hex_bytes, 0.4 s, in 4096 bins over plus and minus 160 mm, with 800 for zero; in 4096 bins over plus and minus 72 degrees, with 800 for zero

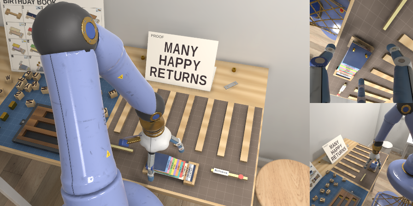R -49 840 463, 2 100 2, 29 -2 96, 135, tips 0 -77 148, 66 38 149, -63 37 150. Base. Camera 896, -6 78 62, 100 7 0

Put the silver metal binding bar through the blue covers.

80180379180080080000080080D8027EB7FF7FF81A7EA807800800800
